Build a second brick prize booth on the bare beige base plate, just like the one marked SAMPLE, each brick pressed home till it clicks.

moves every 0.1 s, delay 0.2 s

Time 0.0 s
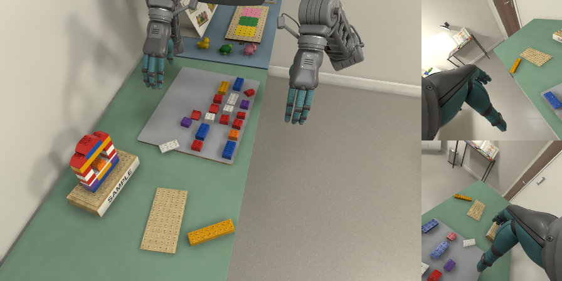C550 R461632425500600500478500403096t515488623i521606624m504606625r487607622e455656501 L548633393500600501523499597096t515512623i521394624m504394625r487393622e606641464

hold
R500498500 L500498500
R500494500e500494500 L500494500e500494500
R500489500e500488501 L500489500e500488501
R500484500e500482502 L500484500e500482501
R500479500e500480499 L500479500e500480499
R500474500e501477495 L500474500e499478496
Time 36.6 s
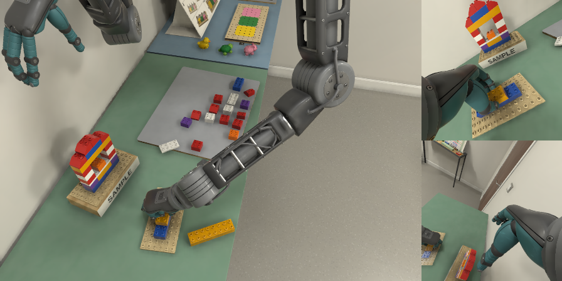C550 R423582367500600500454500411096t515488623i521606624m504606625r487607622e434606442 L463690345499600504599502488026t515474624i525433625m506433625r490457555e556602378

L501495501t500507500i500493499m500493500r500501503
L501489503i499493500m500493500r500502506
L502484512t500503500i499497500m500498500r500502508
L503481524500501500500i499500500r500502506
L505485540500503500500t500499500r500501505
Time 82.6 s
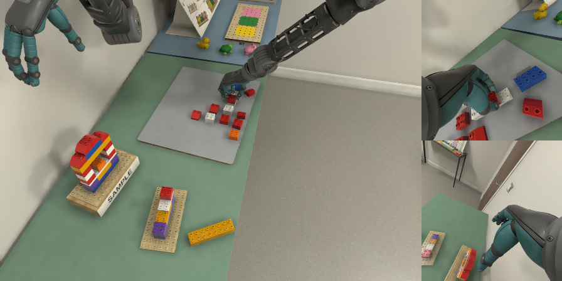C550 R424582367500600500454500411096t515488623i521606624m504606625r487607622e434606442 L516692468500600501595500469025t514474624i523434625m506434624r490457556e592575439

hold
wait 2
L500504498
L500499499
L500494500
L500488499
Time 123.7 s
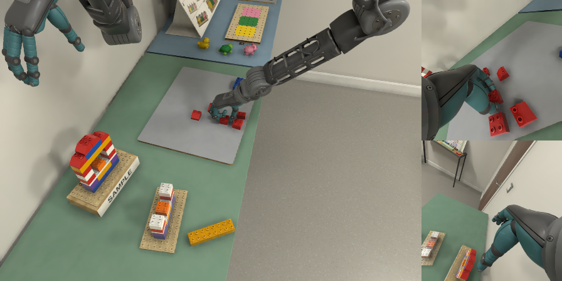C550 R423582367500600500454500411096t515488623i521606624m504606625r487607622e434606441 L508693441500600500597500475029t515476625i524432626m506432626r490460566e594583421

Lt503467488i498513495m500512494r500500497
Lt505458481i498519493m499518491
L499497501t505461483m499519492r500500497
L500492500i498520493m499520492r500500497
L499484498
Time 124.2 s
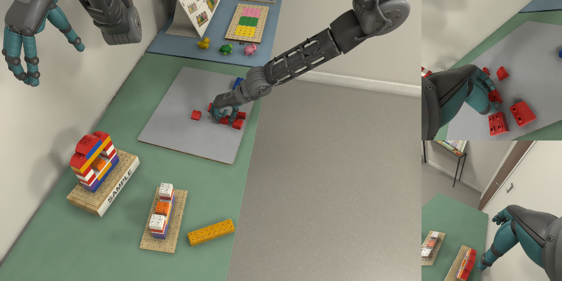C550 R423582367500600500454500411096t515488623i521606624m504606625r487607622e434606441 L508693441500600500597500475025t515473624i524433625m506433625r490460563e594583421

L497477493i497520493r500500497
L491474484
L483477471500499500500r500499497
L477482459
L475486455500498500500e495510477
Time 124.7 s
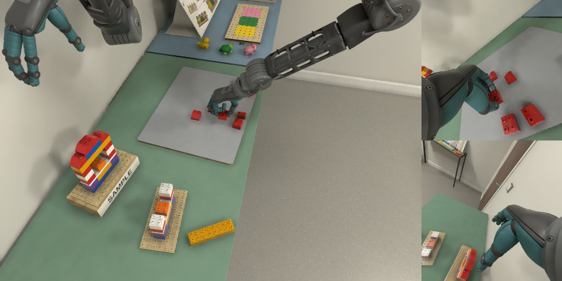C550 R424582367500600500454500411096t515488623i521606624m504606625r487607622e434606441 L504682434500600500597500475025t515473624i524433625m506433625r490459559e598580417

L474488454500497500500r500499498e492511478
L474489455500497500500
L474489453500498500500
L475489454500498500500
L474488454500498500500
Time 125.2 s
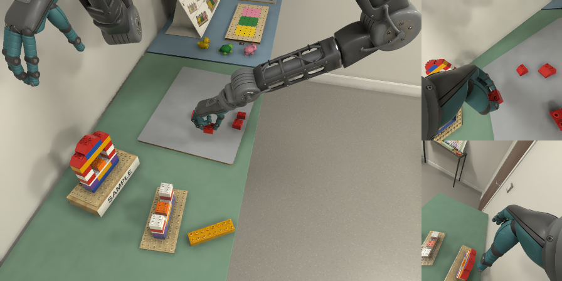C550 R423582367500600500454500411096t515488623i521606624m504606625r487607622e434606442 L493677412500600500598500479025t515473624i524433625m506433625r490458556e595584407

L474489454500497500500
L474489454
L475489454500497500500e482511479
L475489454e480510480
L475489454500498500500
